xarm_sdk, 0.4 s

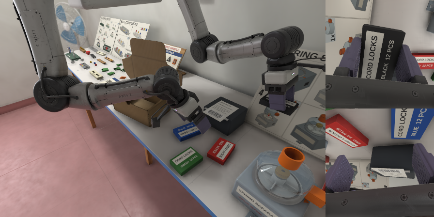R 396 19 87, 27 44 -86, -96 17 -21, 94. L 558 223 153, 32 1 -95, 3 -100 0, 54. Base. Camera 682 -315 446, -66 48 -58, 61 79 -5
right.set_servo_cartesian([396.1, 19.5, 86.8, -166.3, 27.8, -93.6])
right.set_gripper_position(850)
left.set_servo_cartesian([558.3, 222.7, 152.6, 179.7, -18.8, 2.1])
left.set_gripper_position(488)
base.move(0.0, 0.0, 0.0)

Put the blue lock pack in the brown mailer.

right.set_servo_cartesian([362.3, 32.7, 81.6, -179.5, 27.2, -101.7])
left.set_servo_cartesian([558.3, 222.6, 152.7, 179.7, -18.8, 2.1])
left.set_gripper_position(380)
